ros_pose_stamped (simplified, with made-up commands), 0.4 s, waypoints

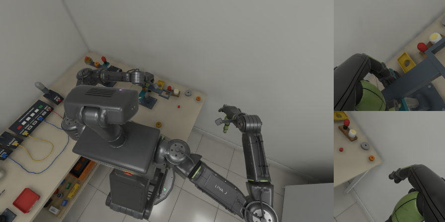R 301 -411 305, 0 0 -100, 97 26 0, 96, tips 15 -12 123, 23 106 124, 6 106 125, -10 40 66, -21 39 60. L 470 64 222, 2 14 -99, -99 16 0, 26, tips 15 -23 124, 24 -64 126, 7 -64 125, -10 -42 56, -22 -42 51. Base. Camera -96 -225 1017, 46 14 -88, 27 -96 -1
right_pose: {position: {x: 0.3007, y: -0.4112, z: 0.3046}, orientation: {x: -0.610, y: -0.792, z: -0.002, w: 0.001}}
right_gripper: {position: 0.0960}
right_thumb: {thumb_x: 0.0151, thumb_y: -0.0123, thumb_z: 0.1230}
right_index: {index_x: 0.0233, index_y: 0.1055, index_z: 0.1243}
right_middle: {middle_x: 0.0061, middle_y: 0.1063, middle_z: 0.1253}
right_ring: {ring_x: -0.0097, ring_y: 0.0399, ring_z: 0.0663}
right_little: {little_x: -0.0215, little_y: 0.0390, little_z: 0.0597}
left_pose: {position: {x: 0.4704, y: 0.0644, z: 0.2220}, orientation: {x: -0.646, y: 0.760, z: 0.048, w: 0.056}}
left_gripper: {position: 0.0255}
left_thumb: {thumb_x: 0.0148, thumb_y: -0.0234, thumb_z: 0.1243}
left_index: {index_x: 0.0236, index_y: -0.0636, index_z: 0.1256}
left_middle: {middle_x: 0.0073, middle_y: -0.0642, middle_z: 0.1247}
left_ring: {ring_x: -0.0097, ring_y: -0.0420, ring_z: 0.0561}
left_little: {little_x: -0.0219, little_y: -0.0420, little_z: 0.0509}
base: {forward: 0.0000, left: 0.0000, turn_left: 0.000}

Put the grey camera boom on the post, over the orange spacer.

right_pose: {position: {x: 0.3006, y: -0.4113, z: 0.3046}, orientation: {x: -0.610, y: -0.792, z: -0.002, w: 0.001}}
right_thumb: {thumb_x: 0.0149, thumb_y: -0.0120, thumb_z: 0.1231}
right_index: {index_x: 0.0231, index_y: 0.1056, index_z: 0.1243}
right_middle: {middle_x: 0.0059, middle_y: 0.1063, middle_z: 0.1253}
right_ring: {ring_x: -0.0098, ring_y: 0.0399, ring_z: 0.0661}
right_little: {little_x: -0.0213, little_y: 0.0391, little_z: 0.0596}
left_pose: {position: {x: 0.4708, y: 0.0643, z: 0.2133}, orientation: {x: -0.646, y: 0.760, z: 0.048, w: 0.056}}
left_gripper: {position: 0.0110}
left_thumb: {thumb_x: 0.0205, thumb_y: -0.0651, thumb_z: 0.1064}
left_index: {index_x: 0.0203, index_y: -0.0416, index_z: 0.1167}
left_middle: {middle_x: 0.0055, middle_y: -0.0454, middle_z: 0.1158}
left_ring: {ring_x: -0.0102, ring_y: -0.0415, ring_z: 0.0566}
left_little: {little_x: -0.0213, little_y: -0.0412, little_z: 0.0516}
base: {forward: -0.0002, left: 0.0000, turn_left: 0.000}
